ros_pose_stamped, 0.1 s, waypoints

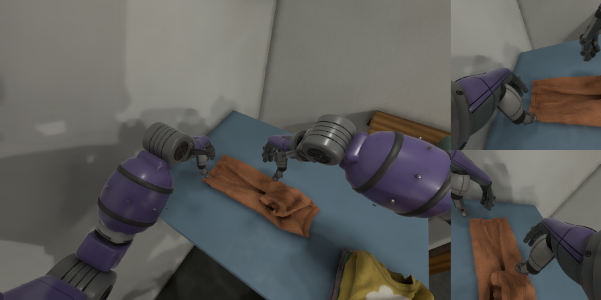R 502 -70 102, -7 8 -99, 95 32 -4, 52, tips 15 14 124, 21 80 125, 4 81 126, -13 81 122. L 506 112 73, -2 -20 -98, -100 -3 3, 52, tips 15 -14 124, 21 -80 125, 4 -80 126, -13 -81 122. Base. Head 8 48. Camera 151 11 545, 66 9 -74, 14 -99 0
right_pose: {position: {x: 0.5020, y: -0.0701, z: 0.1017}, orientation: {x: -0.582, y: -0.812, z: -0.013, w: 0.050}}
right_gripper: {position: 0.0518}
right_thumb: {thumb_x: 0.0152, thumb_y: 0.0136, thumb_z: 0.1241}
right_index: {index_x: 0.0211, index_y: 0.0801, index_z: 0.1253}
right_middle: {middle_x: 0.0038, middle_y: 0.0805, middle_z: 0.1255}
right_ring: {ring_x: -0.0126, ring_y: 0.0806, ring_z: 0.1215}
left_pose: {position: {x: 0.5063, y: 0.1123, z: 0.0728}, orientation: {x: 0.717, y: -0.690, z: 0.063, w: 0.079}}
left_gripper: {position: 0.0515}
left_thumb: {thumb_x: 0.0154, thumb_y: -0.0137, thumb_z: 0.1244}
left_index: {index_x: 0.0207, index_y: -0.0803, index_z: 0.1251}
left_middle: {middle_x: 0.0037, middle_y: -0.0802, middle_z: 0.1255}
left_ring: {ring_x: -0.0127, ring_y: -0.0808, ring_z: 0.1215}
base: {forward: 0.0000, left: 0.0000, turn_left: 0.000}
head: {pan: 0.139, tilt: 0.836}

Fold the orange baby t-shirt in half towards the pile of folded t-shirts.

right_pose: {position: {x: 0.5242, y: -0.0411, z: 0.1007}, orientation: {x: -0.494, y: -0.868, z: -0.009, w: 0.056}}
right_gripper: {position: 0.0519}
right_thumb: {thumb_x: 0.0153, thumb_y: 0.0136, thumb_z: 0.1241}
right_middle: {middle_x: 0.0039, middle_y: 0.0803, middle_z: 0.1255}
right_ring: {ring_x: -0.0126, ring_y: 0.0805, ring_z: 0.1215}
left_pose: {position: {x: 0.5067, y: 0.1152, z: 0.0731}, orientation: {x: 0.761, y: -0.636, z: 0.085, w: 0.092}}
left_gripper: {position: 0.0511}
left_thumb: {thumb_x: 0.0154, thumb_y: -0.0135, thumb_z: 0.1244}
left_index: {index_x: 0.0207, index_y: -0.0805, index_z: 0.1251}
left_ring: {ring_x: -0.0126, ring_y: -0.0810, ring_z: 0.1215}
base: {forward: 0.0004, left: 0.0000, turn_left: 0.000}
head: {pan: 0.142, tilt: 0.835}
